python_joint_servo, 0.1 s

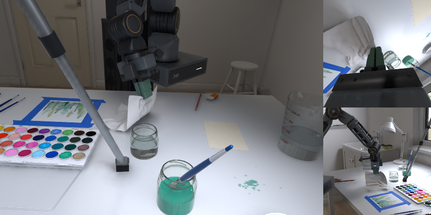R joints 63 29 113 34 38 -14, 314 -359 98, 34 8 -94, 91 23 35, 2. Torso joints 435. Camera 759 -800 358, -59 68 -43, 74 67 5
arm.servo_j([1.103, 0.502, 1.970, 0.588, 0.670, -0.241])
arm.gripper.move(0.002)
torso.move(0.435)

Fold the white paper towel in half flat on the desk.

arm.servo_j([1.046, 0.509, 1.952, 0.501, 0.653, -0.124])
arm.gripper.move(0.003)
